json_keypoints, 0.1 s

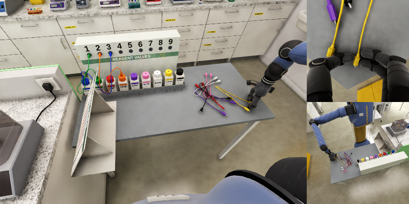R 536 -755 802, 0 0 -100, 70 -71 0, 15, tips 0 -20 158, 15 17 159, -15 17 160. Base. Camera 128 -29 1508, 62 -16 -77, -25 -97 -1
{"arm": {"points": [536.7, -754.7, 921.8, 524.3, -742.4, 801.9, 548.5, -767.1, 801.8], "thumb": [0.0, -20.2, 158.3], "index": [15.2, 16.9, 159.5], "middle": [-15.2, 16.9, 159.6]}, "base": [0.0, 0.0, 0.000]}

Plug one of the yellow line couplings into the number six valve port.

{"arm": {"points": [536.7, -754.9, 921.2, 526.5, -745.0, 801.2, 546.0, -764.8, 801.1], "thumb": [0.0, -16.8, 158.3], "index": [15.2, 12.9, 159.5], "middle": [-15.2, 12.9, 159.6]}}
